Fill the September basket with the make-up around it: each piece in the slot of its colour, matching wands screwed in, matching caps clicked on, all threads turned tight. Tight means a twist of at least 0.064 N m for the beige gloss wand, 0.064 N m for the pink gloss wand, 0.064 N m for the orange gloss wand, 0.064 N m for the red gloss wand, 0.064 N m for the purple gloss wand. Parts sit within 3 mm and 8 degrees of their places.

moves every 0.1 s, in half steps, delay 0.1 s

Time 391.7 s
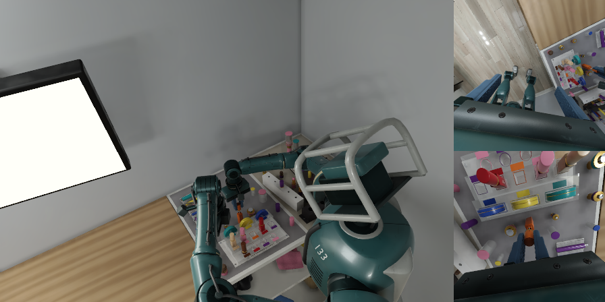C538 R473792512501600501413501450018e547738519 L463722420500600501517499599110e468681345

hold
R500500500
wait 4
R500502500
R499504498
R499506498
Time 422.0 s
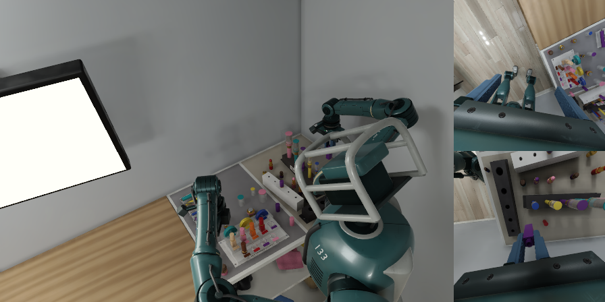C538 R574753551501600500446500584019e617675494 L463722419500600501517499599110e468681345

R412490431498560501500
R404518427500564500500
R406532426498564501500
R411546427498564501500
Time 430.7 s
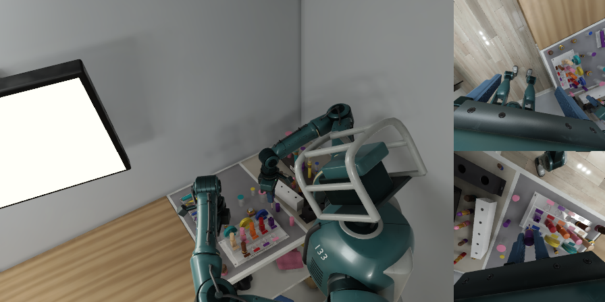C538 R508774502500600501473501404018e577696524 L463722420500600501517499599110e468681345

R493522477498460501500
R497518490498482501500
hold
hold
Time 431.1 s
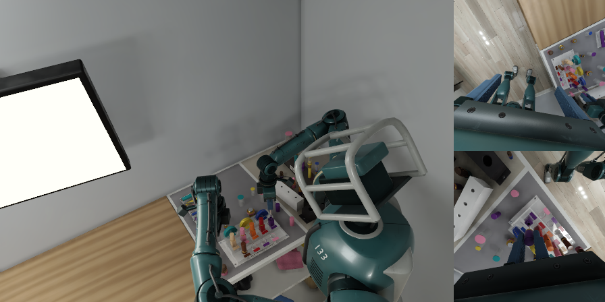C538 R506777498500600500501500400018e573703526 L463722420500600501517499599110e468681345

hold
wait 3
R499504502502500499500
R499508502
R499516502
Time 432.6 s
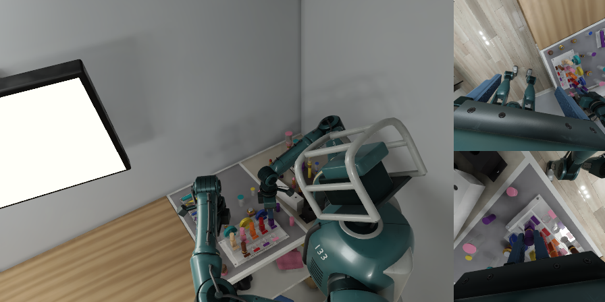C538 R506791498499600501501501400018e570710526 L463722420500600501517499599110e468681345

hold
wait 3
R500500500502500499500
R499502498
R499506498
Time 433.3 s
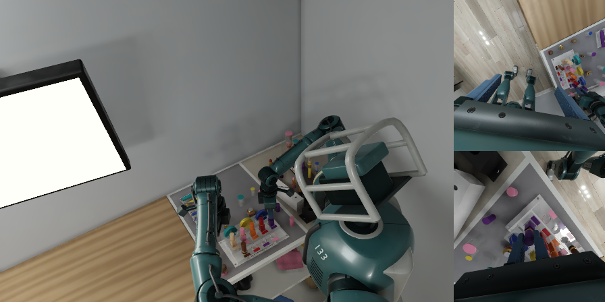C538 R506791498499600502501502400018e570710526 L463722420500600501517499599110e468681345

R500508500
R500510500
R500510500
hold
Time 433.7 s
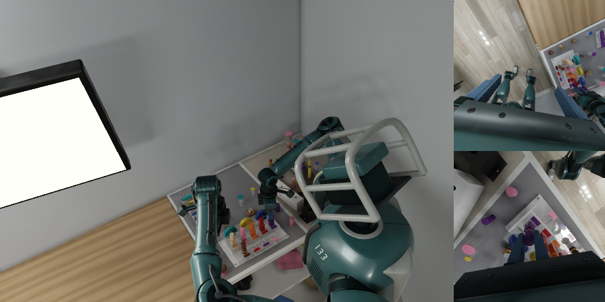C538 R506793498499600502501502400018e570711526 L463722420500600501517499599110e468681345

R500504500
hold
hold
R500506500500546500500
R500506500500594500500
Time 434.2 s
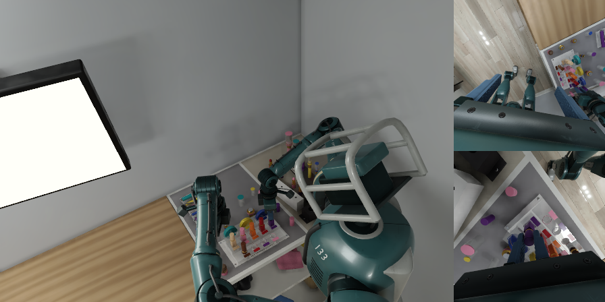C538 R506793498500600502489502401018e570711526 L464722419500600501517499599110e468681345

R501508502499614498500
R501508502499614498500
R502508499501614498500
R502508499501614498500
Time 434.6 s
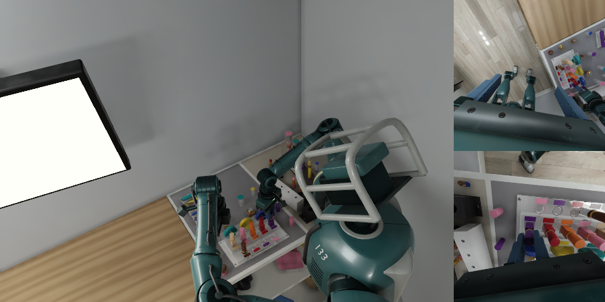C538 R506793498501600502419502441018e569712526 L464722419500600501517499599110e468681345

R502508499499614498500
R502508499499616498500
R502508499499616498500
R502506499499616498500
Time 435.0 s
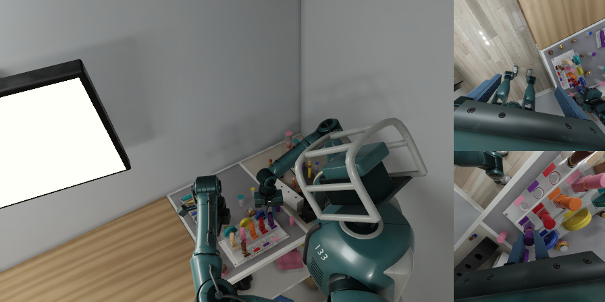C538 R506793498502600501400502509018e569713526 L464722419500600501517499599110e468681345

R502506499499616498500
R502506499499616498500
R502506499499616498500
R502506499498616499500
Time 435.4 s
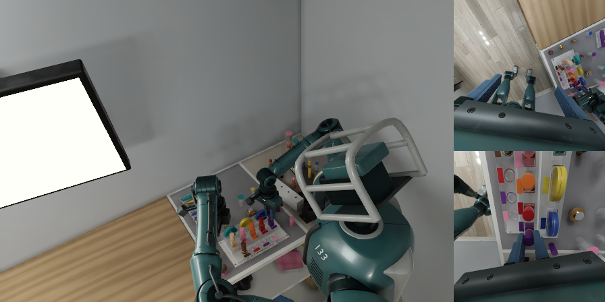C538 R506793498502600500449501586018e570712526 L464722419500600501517499599110e468681345

R502506499498614499500
R502506499499616498500
R499506498499616498500
R500506500499614498500
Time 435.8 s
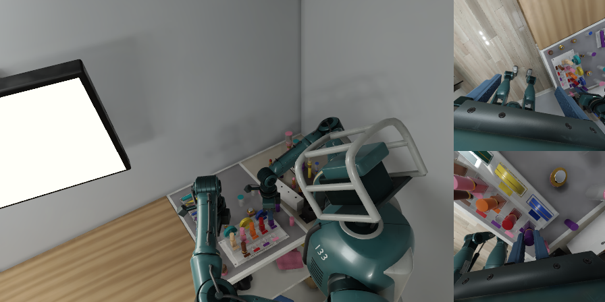C538 R506793498501600499529501596018e570711526 L464722419500600501517499599110e468681345

R500506500500616500500
R500506500500616500500
R500506500500614500500
R500506500500616500500
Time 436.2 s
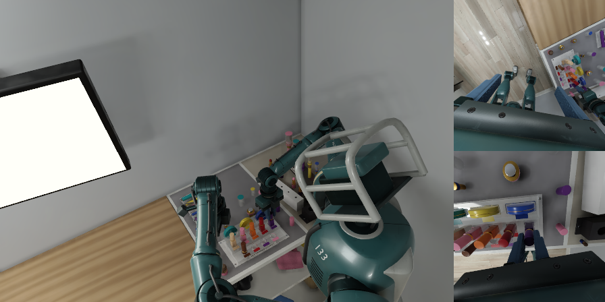C538 R506793498499600499590501543018e570711526 L464722419500600501517499599110e468681345

R500506500500614500500
R498506501500616500500
R498506501500616500500
R499506502500608500500
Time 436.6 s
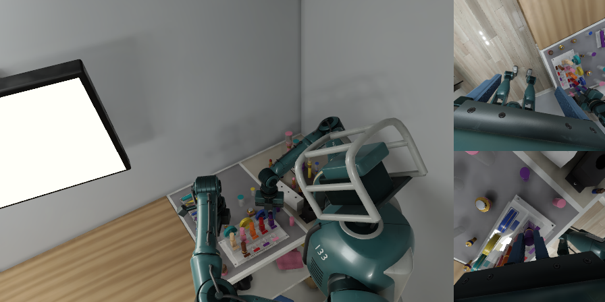C538 R506793498499600500593501462018e570711526 L464722419500600501517499599110e468681345

R501506502500570500500
hold
hold
hold
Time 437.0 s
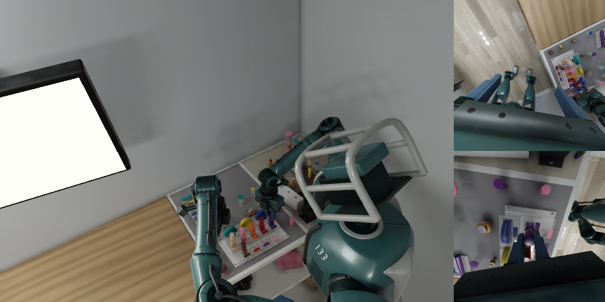C538 R506793498499600501577501436018e570711526 L464722419500600501517499599110e468681345

R501506502500502500510
R501506502500502500507
R498504501501500502500
hold
R500500500500474500500
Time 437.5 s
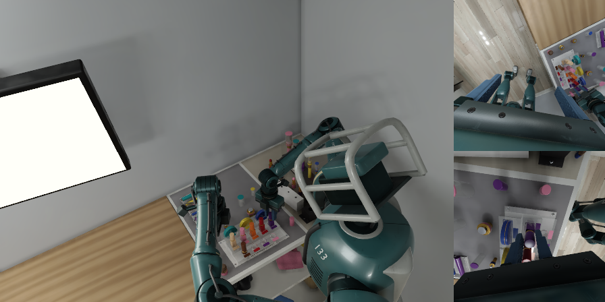C538 R506794498498600501577502436025e570711526 L463722420500600501517499599110e468681345

R502500499500428500500
R502500499500396500500
R500500500500384500500
R500500500501384502500
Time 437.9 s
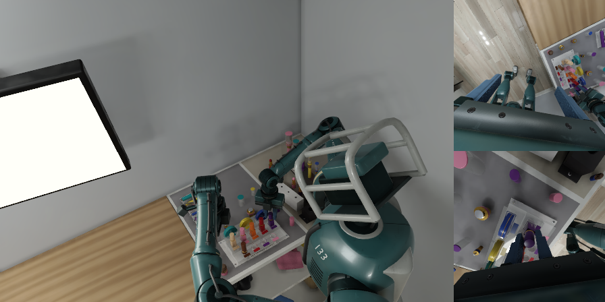C538 R506794498499600500599501485025e570711526 L463722420500600501517499599110e468681345

R500500500499384502500
R502500501500382500500
R501500502500382500500
R498500501500382500500
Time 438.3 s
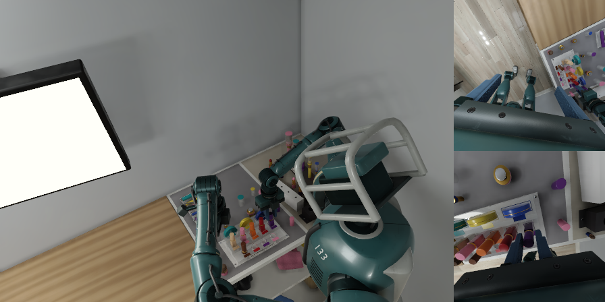C538 R506794498499600499576502565025e570711526 L463722420500600501517499599110e468681345

R500500500500382500500
R500500500499382502500
R500500500499382502500
R500500500500382500500
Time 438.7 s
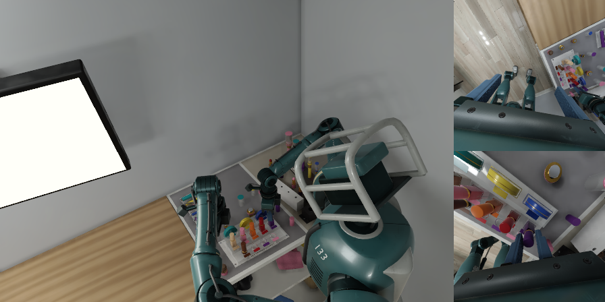C538 R506794498501600498500502600025e570712526 L463722420500600501517499599110e468681345

R500500500500382500500
R501500502501382502500
R501502502501382502500
R500500500500384500500
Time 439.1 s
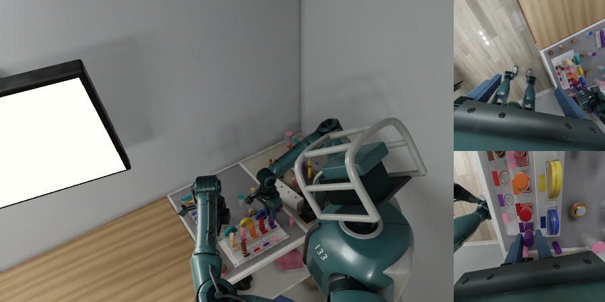C538 R506794498502600499424502565025e570713526 L463722420500600501517499599110e468681345

R498500499500382500500
R498500501501384502500
R500500500499382502500
R500500500500382500500
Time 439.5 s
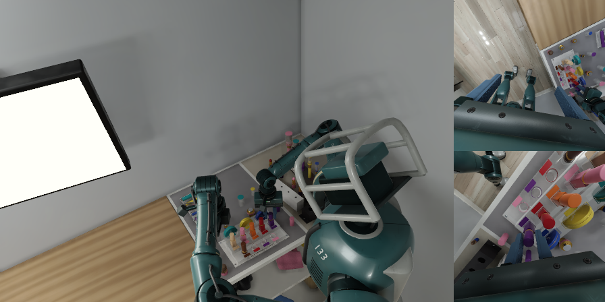C538 R506794498502600501401502486025e569713526 L463722420500600501517499599110e468681345

R499500498500382500500
R499500498501382502500
R500500500499382502500
R500500500500384500496
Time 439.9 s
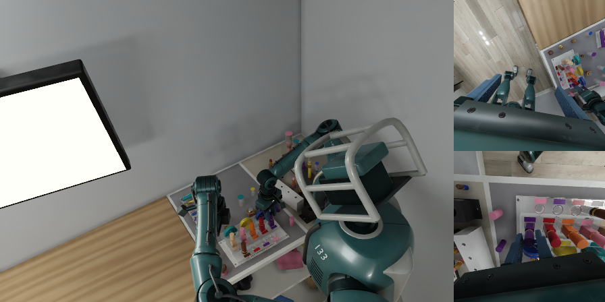C538 R506794498500600502446502416025e570713526 L463722420500600501517499599110e468681345

R500500500500382500500
R500500500500408500496
R500500500500454500500
R501500502500486500496
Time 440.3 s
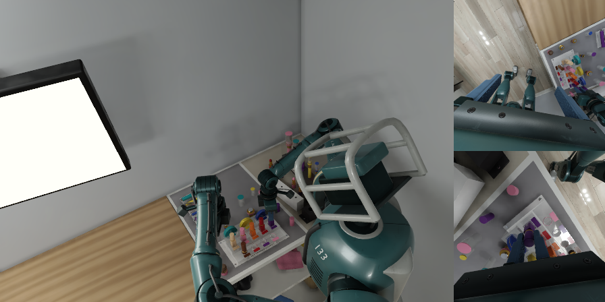C538 R506794498499600502516502401019e570712526 L463722419500600501517499599110e468681345

hold
hold
R501500502500550500500
R501500502502596499500
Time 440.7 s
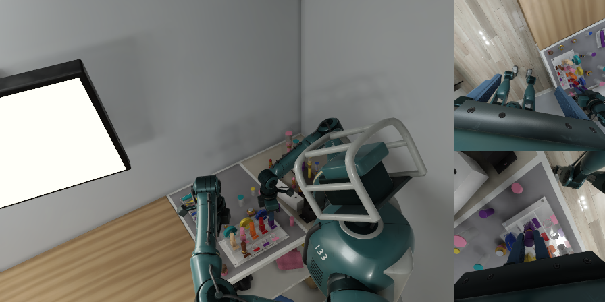C538 R506794498499600502515502401019e570712526 L463722419500600501517499599110e468681345

R500502500502616499500
R500502500501616498500
R501500502499618498500
R501500502499618498500
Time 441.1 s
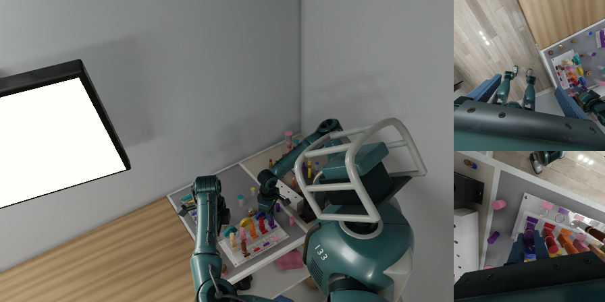C538 R506794498501600502437502423019e569713526 L463722419500600501517499599110e468681345

R501500502502618499500
R502500499501618498500
R502500499501618498500
R502502499501618498500
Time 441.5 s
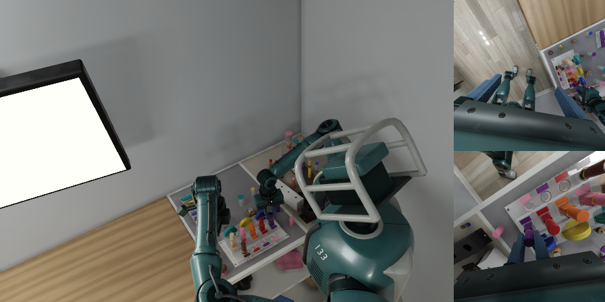C538 R506794498502600501400502498019e570713526 L463722419500600501517499599110e468681345

R502500499499618498500
R502500499499616498500
R500500500499618498500
R500500500499618498500
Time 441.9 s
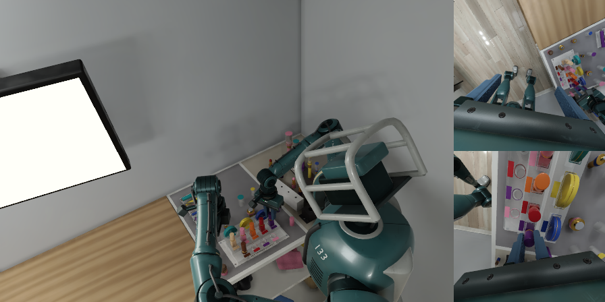C538 R506794498501600500433501574019e570713526 L463722420500600501517499599110e468681345

R500500500499618498500
R500500500499618498500
R500500500499618498500
R500500500500618500500
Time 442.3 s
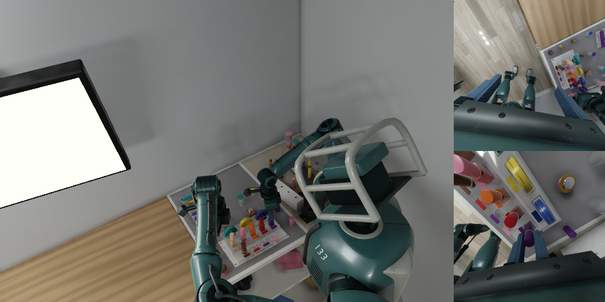C538 R506794498501600499513501599019e570712526 L463722419500600501517499599110e468681345

R500500500500616500500
R499500498500618500500
R499500498500616500500
R498500501500616500500
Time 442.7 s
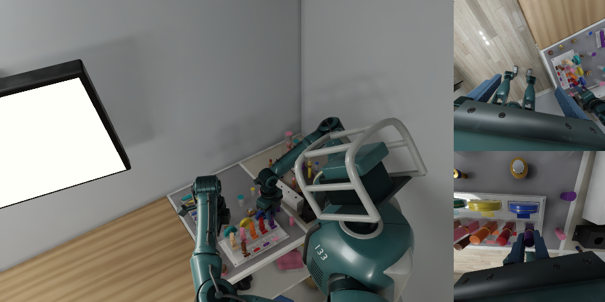C538 R506794498499600499583501555019e570711526 L463722420500600501517499599110e468681345

R498500501499618498500
R498500501500620500500
R498500501500618500500
R498500501500610500500
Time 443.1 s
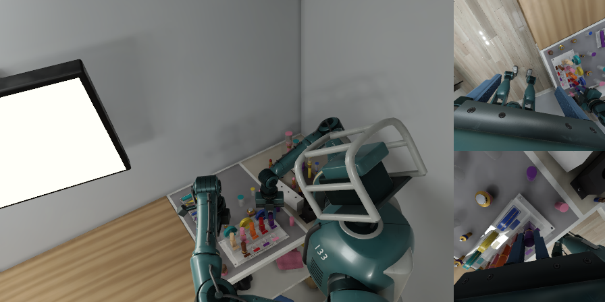C538 R506794498498600500596501473019e570712526 L463722420500600501517499599110e468681345

R498500501500570500500
R500500500501526502500
hold
hold
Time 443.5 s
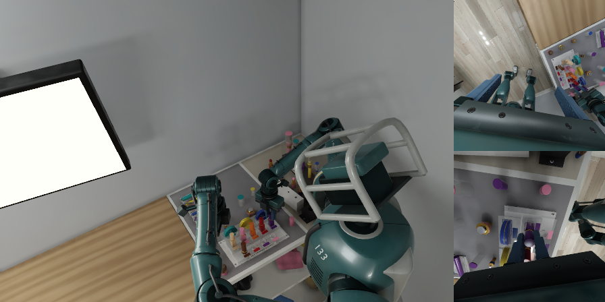C538 R506794498498600500577502436019e570711526 L463722420500600501517499599110e468681345

R500500500500500500510
R498500501500500500507
hold
R500500500
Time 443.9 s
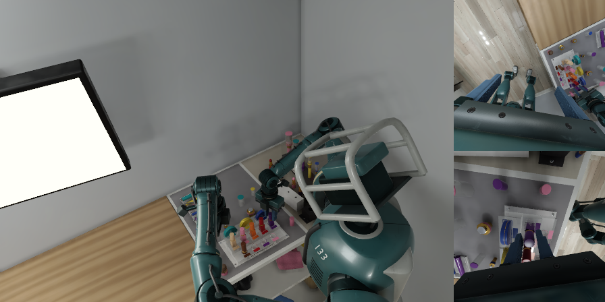C538 R506794498498600501577502436029e570712526 L463722420500600501517499599110e468681345

R502500499500492500500
R502500499500456500500
R500500500500416500500
R500500500500396500500
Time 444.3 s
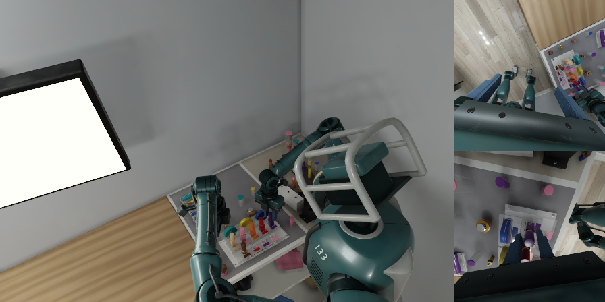C538 R506794498498600500589502454026e570711526 L463722420500600501517499599110e468681345

R500500500501390502500
R500500500501390502500
R502500499500392500500
R502502499500392500500
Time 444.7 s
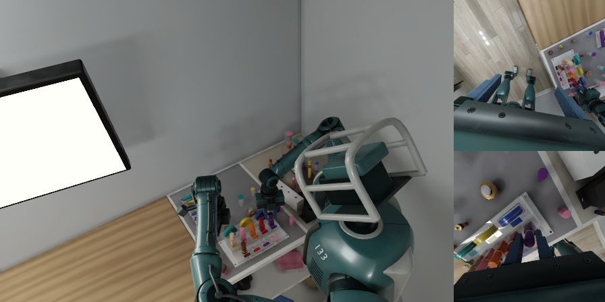C538 R506794498498600499595502531026e570711526 L463722419500600501517499599110e468681345

R500500500498390501500
R500500500498390501500
R500500500501392502500
R500500500501392502500
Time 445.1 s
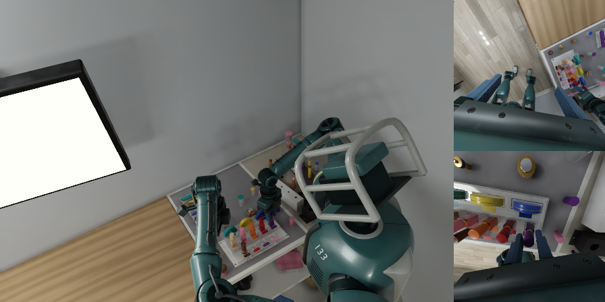C538 R506794498500600498553502585026e570712526 L463722420500600501517499599110e468681345

R500500500500392500500
R501500502500390500500
R501500502501390502496
R500500500501390502500
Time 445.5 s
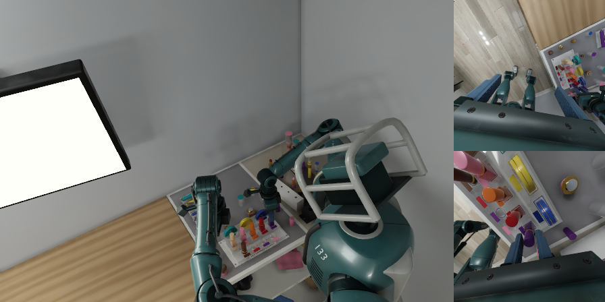C538 R506794498502600499467502594026e570713526 L463722420500600501517499599110e468681345

R500500500500398500500
R500500500500436500496
R500500500500484500500
R500500500500540500496
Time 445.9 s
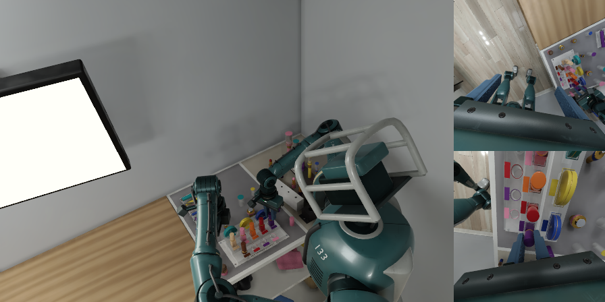C538 R506794498502600500421502561019e570714526 L463722420500600501517499599110e468681345

R500500500499582498500
R502500499499602498500
R500500500499606498500
R499500498499608498500
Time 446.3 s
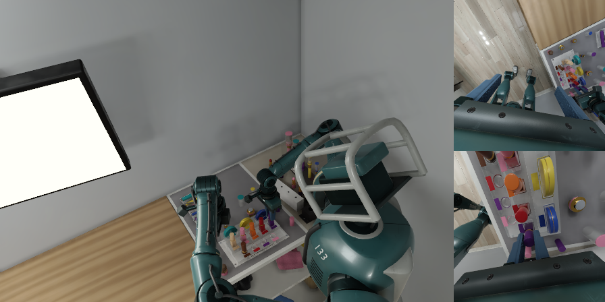C538 R506794498501600499467501595019e570713526 L463722420500600501517499599110e468681345

R499500498500608500500
R500500500500606500500
R500500500500606500500
R500500500500608500500
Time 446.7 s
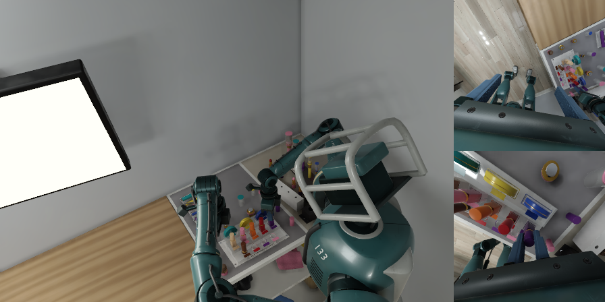C538 R506794498500600498544501590019e570712526 L463722419500600501517499599110e468681345

R500500500500608500500
R498500501500608500500
R498500501499608498500
R499500502498608501500
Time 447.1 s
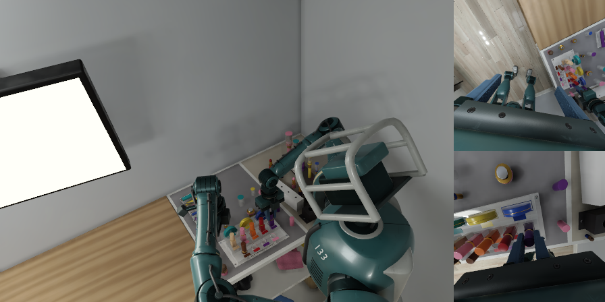C538 R506794498499600500595501533019e570712526 L463722419500600501517499599110e468681345

R499500502500608500500
R501500502500608500500
R501500502501602502500
R500500500501564502500
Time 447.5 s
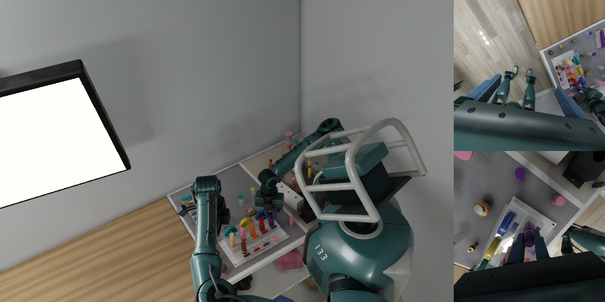C538 R506794498499600500594501465019e570712526 L463722419500600501517499599110e468681345

hold
R501500502500504500500
hold
hold
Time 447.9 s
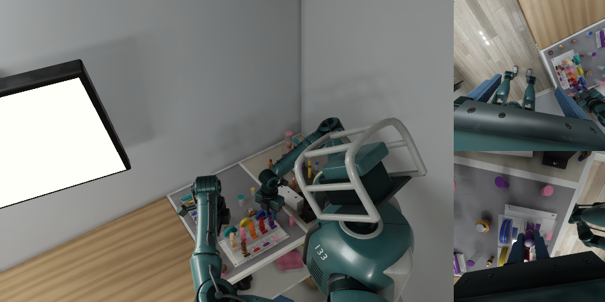C538 R506794498498600500580501440019e570712526 L463722419500600501517499599110e468681345

R500500500500488500500
R500500500501476502500
R500502500501482502500
R500502500500492500510
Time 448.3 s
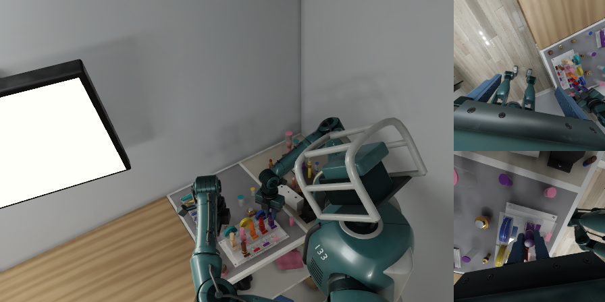C538 R506794498498600500586502449019e571711526 L464722420500600501517499599110e468681345

R500502500500498500508
hold
hold
hold
hold
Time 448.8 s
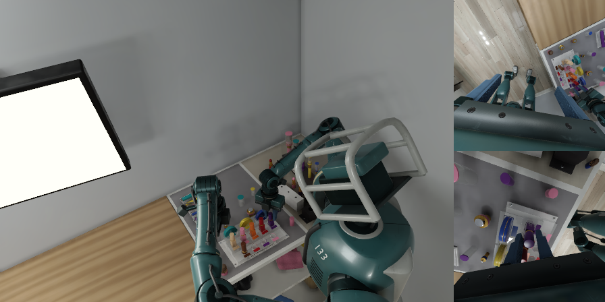C538 R506795498498600500587502450027e571711526 L463722420500600501517499599110e468681345

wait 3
R500472500
R501446502502498499500
R504430511505488496500
R509432524511474495506
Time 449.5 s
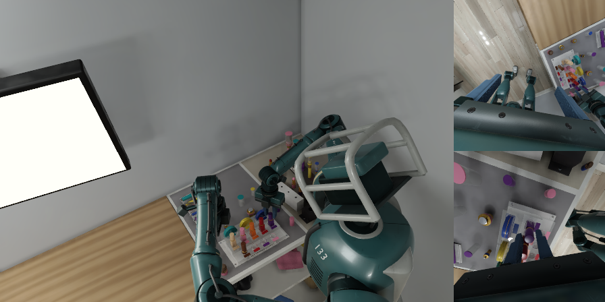C538 R506787498498600501587502451027e572705526 L463722420500600501517499599110e468681345

R518466547520452492500
R525504568531432491500
R526538578536422493500
R522556579537420499500
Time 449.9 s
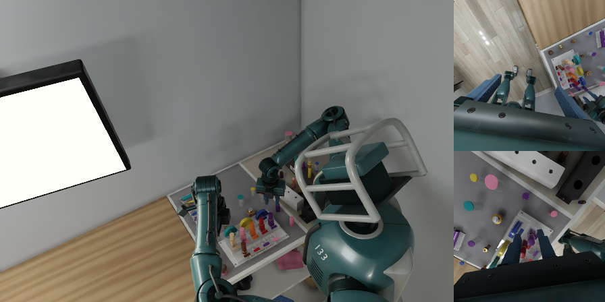C538 R510783509500598518599502489033e573696525 L463722419500600501517499599110e468681345

R521566575537422503500
R519564568534428508500
R512556546523448508500
R508546525512470505500
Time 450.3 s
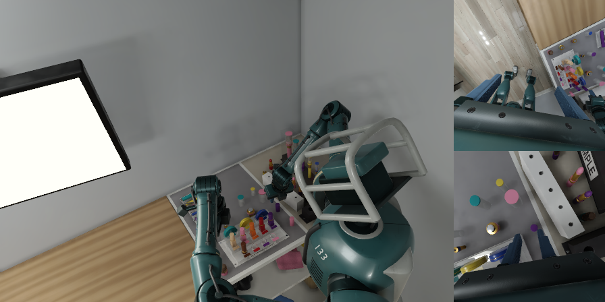C538 R515796524482591538591500542033e572693525 L463722420500600501517499599110e468681345

R503528510
hold
R499500498500500500500
R499498498
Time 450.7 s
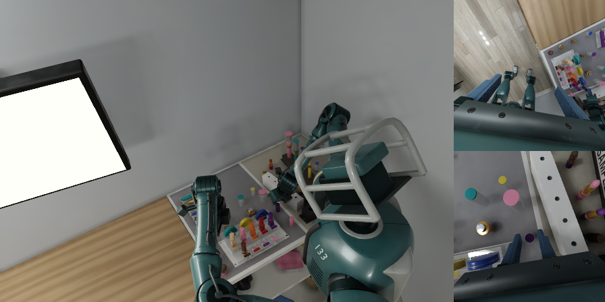C538 R515801526478589539587499550033e572695525 L463722420500600501517499599110e468681345

hold
hold
hold
R498510501
R496518501
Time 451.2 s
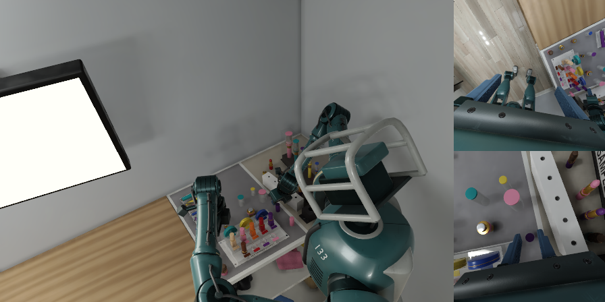C538 R515801526478589539587499550033e572696525 L463722419500600501517499599110e468681345

R496524501
R499526502501500502497
R502528499
R502526499500500500497
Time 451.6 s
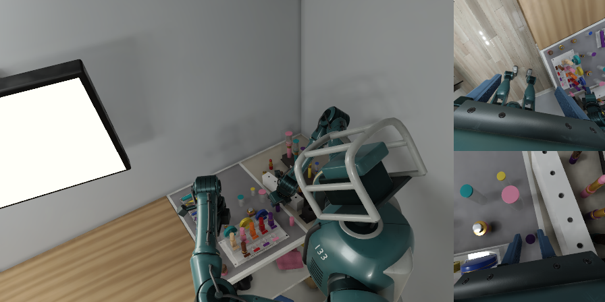C538 R514806526477589539587500550030e572702526 L463722420500600501517499599110e468681345

R500522500500500500497
R500518500500500500497
R500510500502500499497
R500502500500500500497
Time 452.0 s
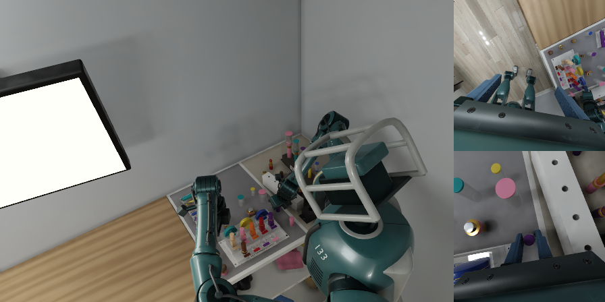C538 R514810526477589539587500550024e572706526 L463722420500600501517499599110e468681345

R500500500500500500497
R500500500500500500497
R499500498500500500497
hold
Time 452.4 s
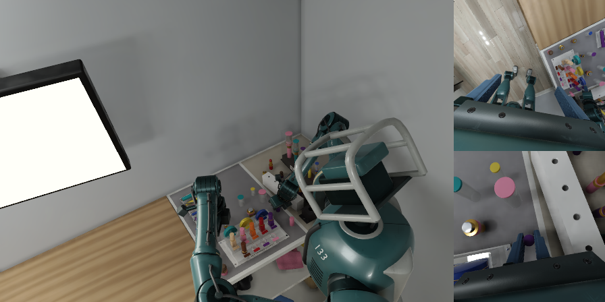C538 R514810526477589540587500550020e572706526 L463722420500600501517499599110e468681345

R502492501500504500500
R509468508499512498500
R517442516498526499500
R533420527496546499500
R549420537494566500500
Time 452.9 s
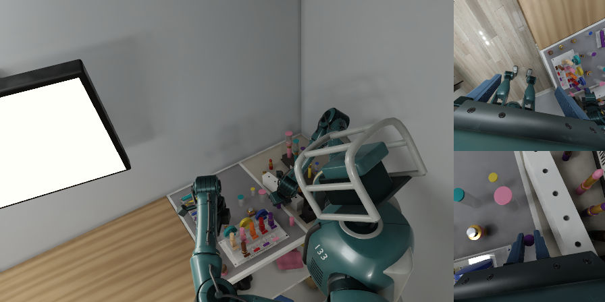C538 R517802528484590541593500537020e573694525 L463722420500600501517499599110e468681345

R562442546493586498500
R570470550491598499500
R575486553490604501500
R574490551490604503500
